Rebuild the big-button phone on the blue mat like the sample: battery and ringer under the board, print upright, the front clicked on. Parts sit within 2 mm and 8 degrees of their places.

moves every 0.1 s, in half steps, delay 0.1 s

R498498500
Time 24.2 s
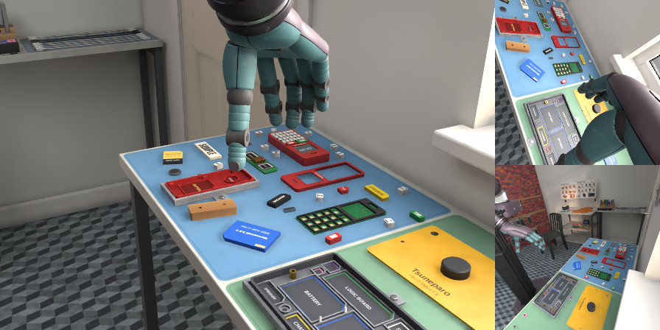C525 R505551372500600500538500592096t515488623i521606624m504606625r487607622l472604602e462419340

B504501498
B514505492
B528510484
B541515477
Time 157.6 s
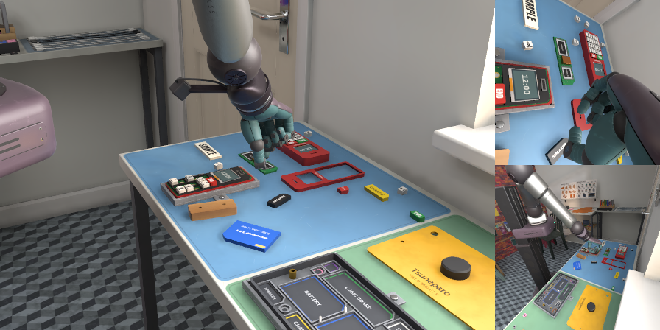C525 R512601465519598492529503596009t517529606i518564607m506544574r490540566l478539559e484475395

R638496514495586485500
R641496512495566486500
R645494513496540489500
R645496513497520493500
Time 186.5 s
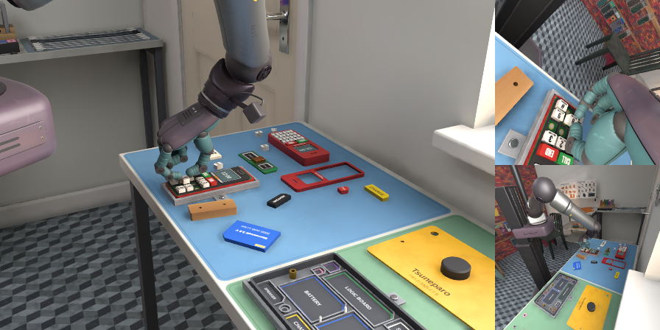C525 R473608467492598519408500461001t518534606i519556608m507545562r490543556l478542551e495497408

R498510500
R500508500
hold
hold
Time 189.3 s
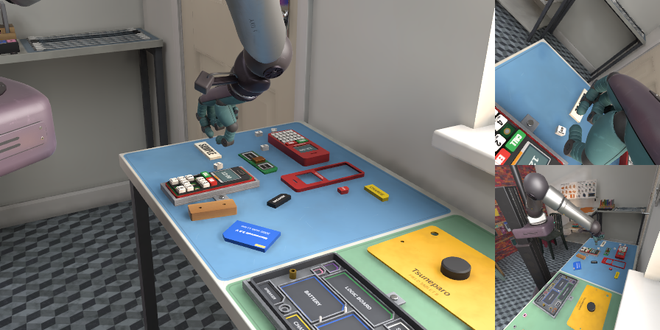C525 R487600491495599511447488584007t518532606i518562608m507544574r490540566l478539559e493492401

R543498572490638508500
R541500571490638508500
R541498571490636506500
R541498571489636504500e428444668
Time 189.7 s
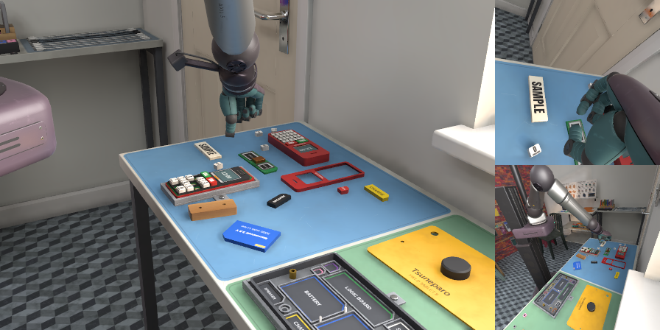C525 R495600503496600508520493598007t518532606i518562608m507544574r490540566l478539559e490486410

R541496571489634502500e413456681
R542496574490632500500e410480672
R542496574490628498500e425512653
R538496573490622498500
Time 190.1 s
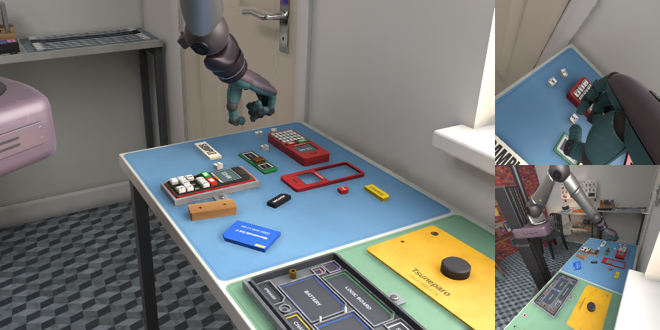C525 R503600514498600505581499559007t518532606i518562608m507544574r490540566l478539559e479478437

R535498570490608500500
R533500569492592500500
R535500570494562501500
R535502568
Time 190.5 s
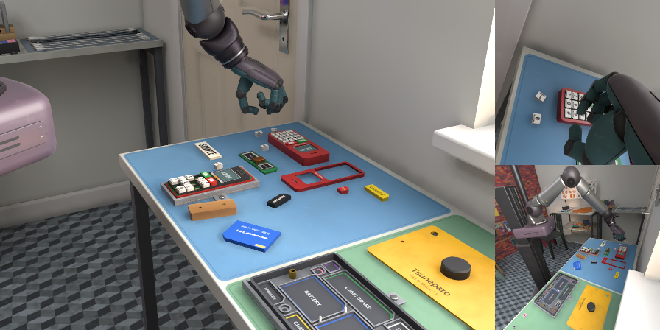C525 R510600526500600501600500504007t518532606i518562608m507544574r490540566l478539559e472486455

R533504561
R530510548
R519522533
R512532517
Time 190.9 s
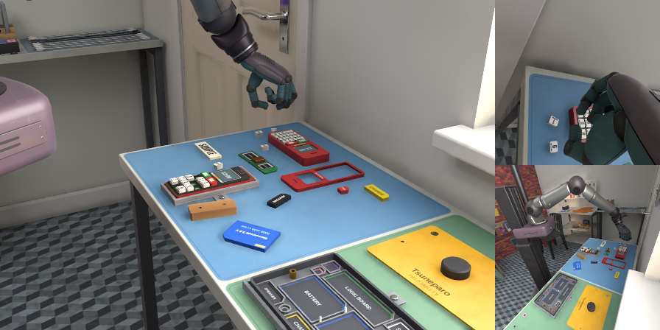C525 R515601536500600500600500495007t518532606i518562608m507544574r490540566l478539559e471497463

R504534507
R501526502
hold
hold
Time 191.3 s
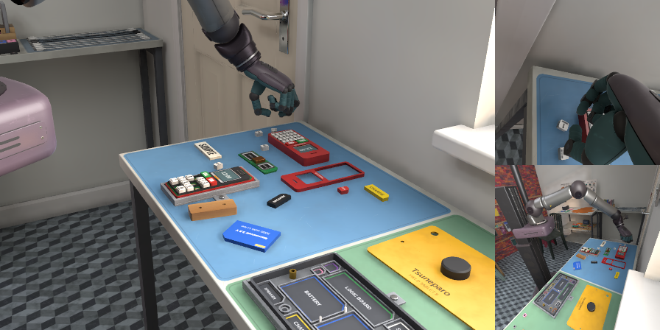C525 R516606537500600500600500495007t518532606i518562608m507544574r490540566l478539559e471503465

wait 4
R501498496
hold
R501498496
hold
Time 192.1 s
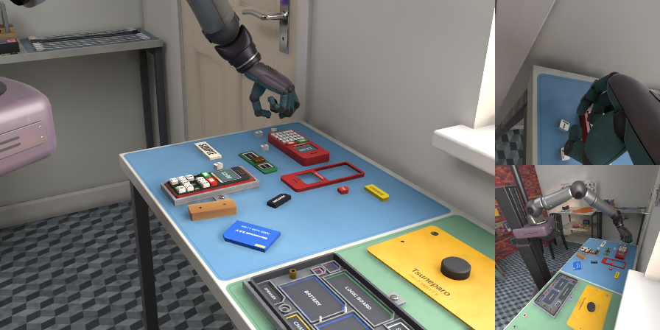C525 R516607537500600500600500495007t518532606i518562608m507544574r490540566l478539559e471503465

hold
R500510498
R500520498
R500530498
R500532498
R500528498
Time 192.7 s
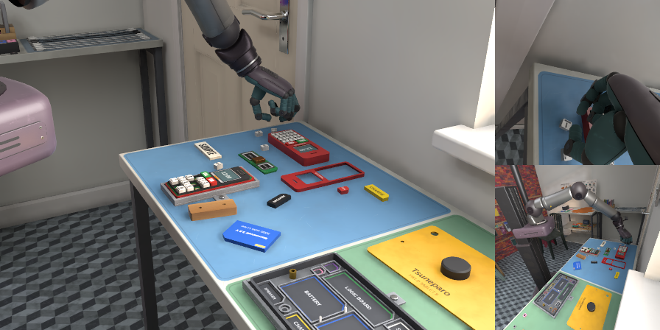C525 R516609537500600500600500495007t518532606i518562608m507544574r490540566l478539559e472505466

R499522498
R499516498
hold
R500504498
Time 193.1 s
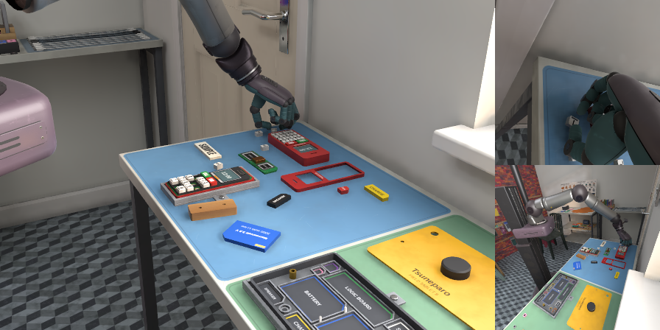C525 R516614537500600500600500495007t518532606i518562608m507544574r490540566l478539559e472508467

hold
Rt500505500i501495500
hold
Ri501494500
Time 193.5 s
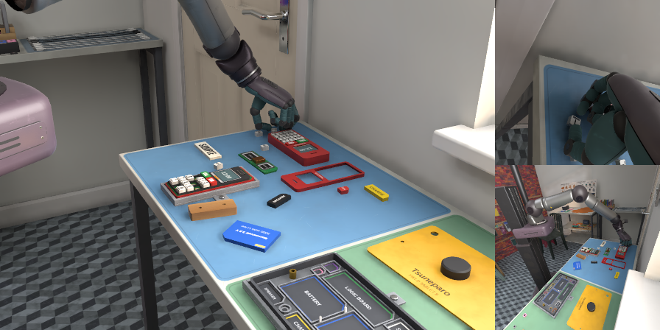C525 R516614537500600500600500495005t518533606i518561608m507544574r490540566l478539559e471509467

Ri500494500
Rt500499499i500498498
Rt501502497i501496496m500500497r500500497l501500498
Rt501504497
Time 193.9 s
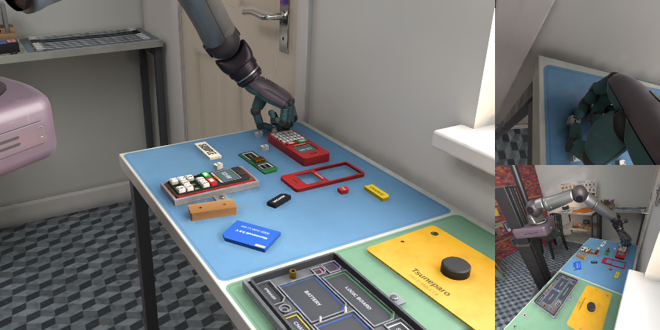C525 R516614537500600500600500495001t517534607i518557609m507544574r490540566l478539559e471509467

Rt501506497i501496498m500500497r500500497l501501497
Rt500505498m500500497r500500497
Rm500500497r500500497l501500498
Rm500500497r500500497l500500498
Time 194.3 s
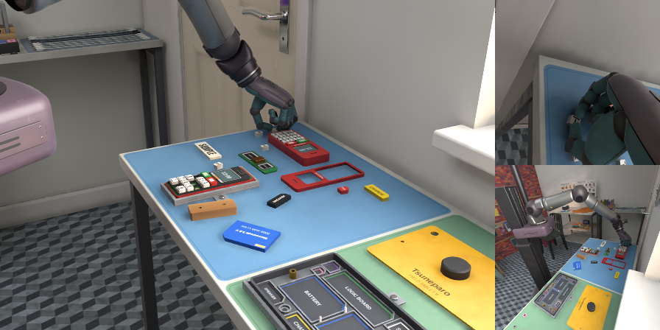C525 R516614537500600500600500495001t518534606i519557608m507544570r490540562l479540556e471509467

hold
Rm500500497r500501497l500500498
R499494498
R499490498m500500497r500501498l500501498
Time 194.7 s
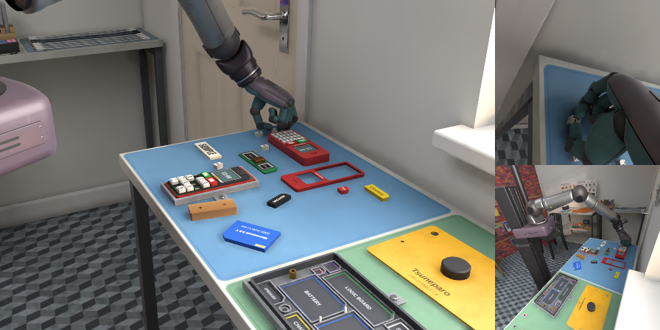C525 R516614537500600500600500495001t518534606i519557608m507544566r490541558l479540553e471509467

R499476498
R499456498m500501498r500501499l500501498
R497438493
R491428484
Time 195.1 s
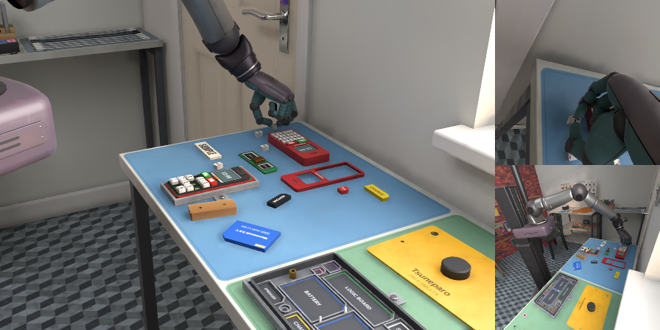C525 R516610537500600500600500495002t518534606i519557608m507545563r490542557l478541551e472507466

R484438470m500500499r499501499l500501500
R476456455
R468474443500492500500
R466488436500478500500
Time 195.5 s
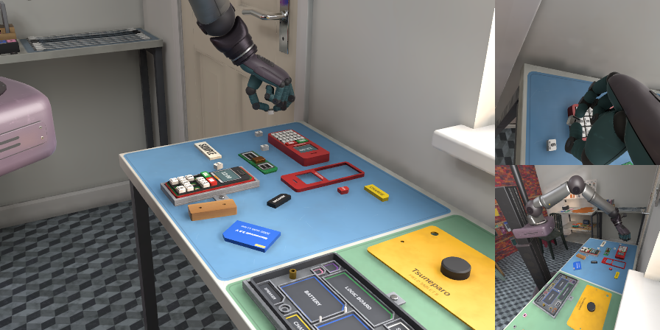C525 R514601533500600500600500495002t518534606i519557608m507545562r490543556l478542551e472497462

R462494434500452500500
R463498432500424500500
R461498431500398500500
R459498429500384500500
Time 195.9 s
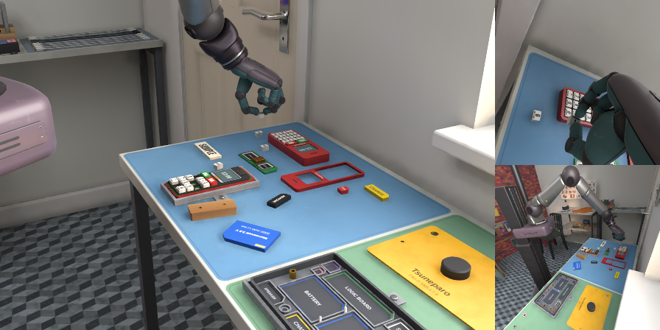C525 R508600523501600500597499523002t518534606i519557608m507545562r490543556l478542551e473486455

R457500428500374502500e537458396
R455500428500370502500e552480381
R457502428500366502500e560500376
R459500429500364500500e556512382
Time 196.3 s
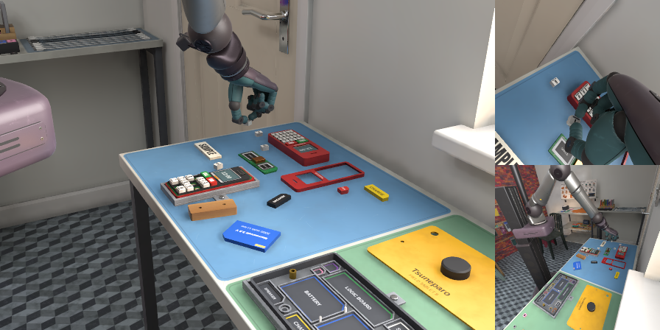C525 R501600512501600500561500579002t518534606i519557608m507545562r490543556l478542551e477477439

R461500429500362500500e547520402
R463498432500362500500e538524427
R465496432502362500500e527526455
R463500432500362500500
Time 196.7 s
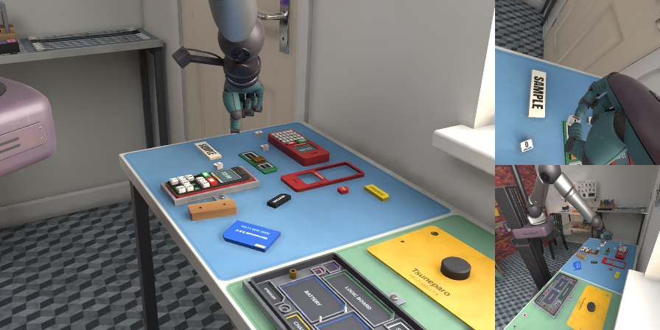C525 R494600501501600500489500599002t518534606i519557608m507545562r490543556l478542551e485479422

R463500432500362500500
R463500432500362500500
R463498432500364502500
R465498432500366502500
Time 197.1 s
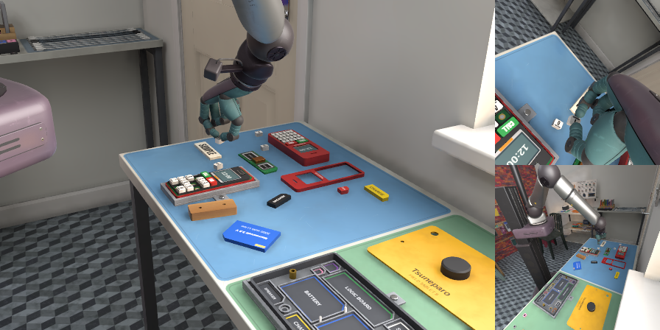C525 R488600490501600500424501565002t518534606i519557608m507545562r490543556l478542551e487483420

R464498434500372502500
R464500436500376500500
R466504443500388500500
R469512450498404500500
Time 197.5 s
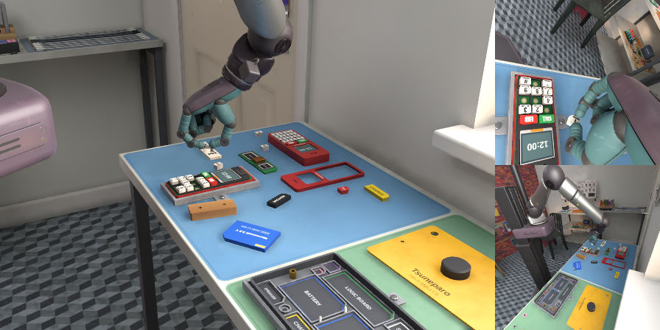C525 R482600479500600501400500499002t518534606i519557608m507545562r490543556l478542551e488486424

R478524464498430500500
R485538478500456500500
R492542490500478500500
R495534495
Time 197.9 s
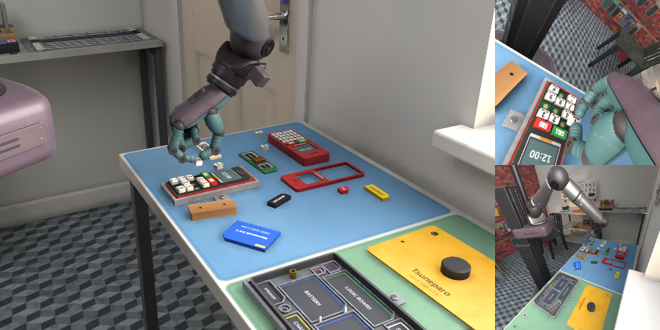C525 R478604473500600500408500462002t518534606i519557608m507545562r490543556l478542551e487487430

R498522500
hold
hold
hold
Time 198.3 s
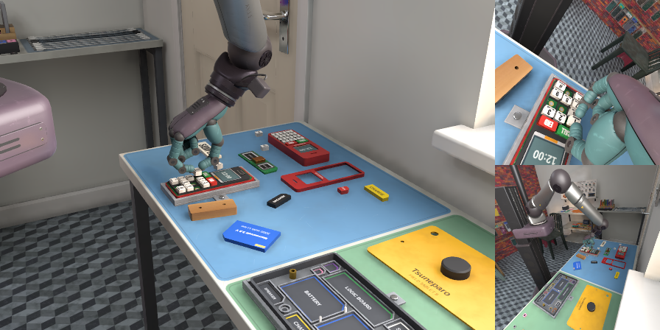C525 R478608473500600500409500460002t518534606i519557608m507545562r490543556l478542551e488490432

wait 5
R498502500500502500500
R498504500
R498506500
R498506500500502500500
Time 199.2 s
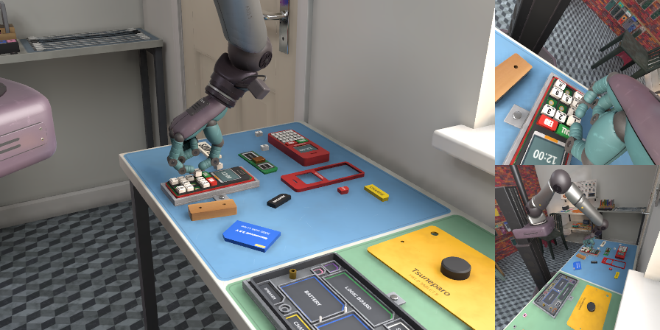C525 R478609473500600500408500460002t518534606i519557608m507545562r490543556l478542551e488491432

R499506498
R499506498
hold
hold
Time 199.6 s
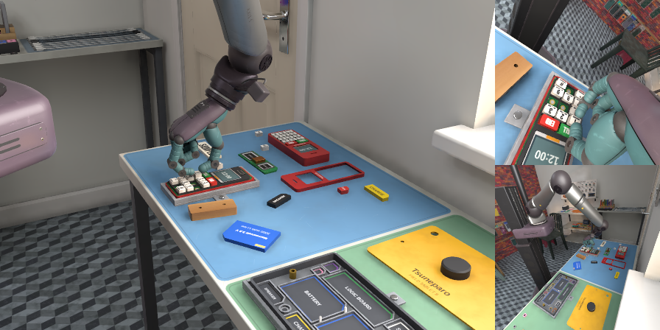C525 R478610473500600500408500461002t518534606i519557608m507545562r490543556l478542551e488492432

hold
R500498500
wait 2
Rt500503499i500498500
Rt500501500i500499500
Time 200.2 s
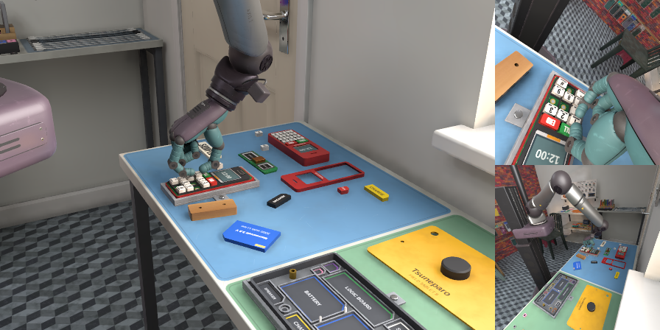C525 R478610473500600500408500461002t518534606i519557608m507545562r490543556l478542551e488492432

Rt500498500i500502500
hold
Ri500503500m500500501r500500501l500500501
Rt500500501m500499505r500499502l501498503
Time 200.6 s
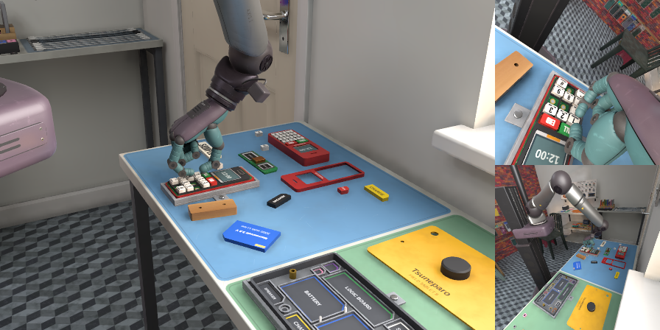C525 R478610473500600500408500461004t518533606i519559608m507545562r490543556l478542551e488492432

R499496498t500501500m500499506r500498506l501497504
R499490498i499501500m500500506r500499504l500499504
R498476500m499500506l500500503
R498460500m499500505r500500502l500500503
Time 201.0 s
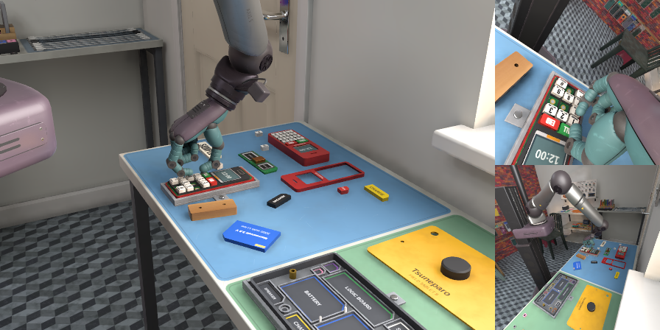C525 R478610473500600500408500461004t518533606i518560608m507544569r490541561l478540555e488491432

R502450509500496500500t500496500i500503499m500500502
R511450523500488500500m500500502r500500502
R520462548500476500500t500497500i500502500r500500502l501500501
R530478573500462500500r500500502l501500501
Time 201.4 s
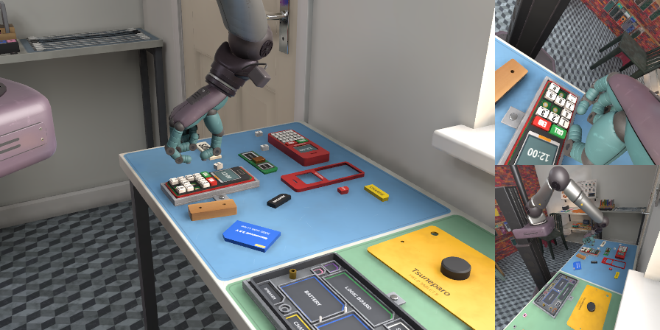C525 R478603474500600500409500459008t518531606i518563607m506544573r490541563l478540558e487487431

R533494586500456500500
R531504585500456500500r500500501l500499501
R525516568500466500500r500499501
R517528541500478498500
